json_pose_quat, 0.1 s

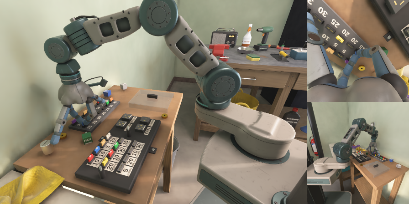R 545 342 36, 0 0 -100, -47 88 0, 160, tips 0 -126 136, 9 0 153, 0 126 136, -10 0 154. Base. Camera 20 482 387, 63 -60 -50, -69 -72 -2
{"arm": {"position": [0.545, 0.342, 0.036], "rotation": [0.002, 0.244, -0.970, 0.000], "gripper": 0.160, "thumb": [0.000, -0.126, 0.136], "index": [0.009, 0.000, 0.153], "middle": [0.000, 0.126, 0.136], "ring": [-0.010, 0.000, 0.154]}, "base": [0.000, 0.000, 0.000]}

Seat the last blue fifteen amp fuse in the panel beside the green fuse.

{"arm": {"position": [0.537, 0.340, 0.052], "index": [-0.008, 0.000, 0.143], "ring": [0.006, 0.000, 0.143]}}
